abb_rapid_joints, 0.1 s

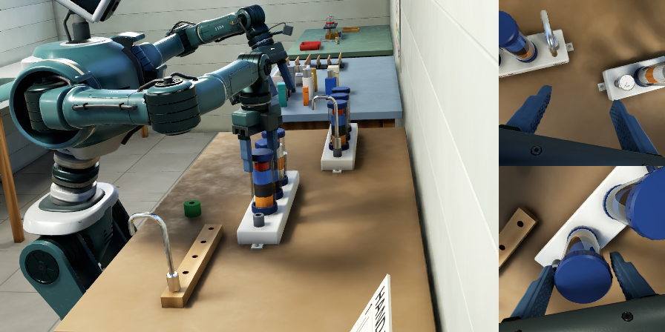R joints 93 25 -88 102 -87 92 -71, 429 -56 155, 0 1 -100, 54 84 1, 68. L joints 121 83 -104 119 -83 79 11, 425 339 237, 37 -18 -91, -43 -90 0, 73. Torso joints 417. Base. Camera 694 -1429 588, -20 93 -30, 98 18 -8
T_ROB_R: MoveAbsJ [92.9,25.4,-87.9,101.7,-86.8,92.3,-70.6], vmax, fine, tool0;
T_ROB_R: g_MoveTo 68.5;
T_ROB_L: MoveAbsJ [121.0,83.1,-104.3,118.8,-83.1,78.5,10.8], vmax, fine, tool0;
T_ROB_L: g_MoveTo 73.4;
Set_torso [416.8];
Set_base [0.0,0.0,0.0];

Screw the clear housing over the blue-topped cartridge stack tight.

T_ROB_R: MoveAbsJ [93.1,25.5,-87.9,102.0,-87.0,92.2,-95.9], vmax, fine, tool0;
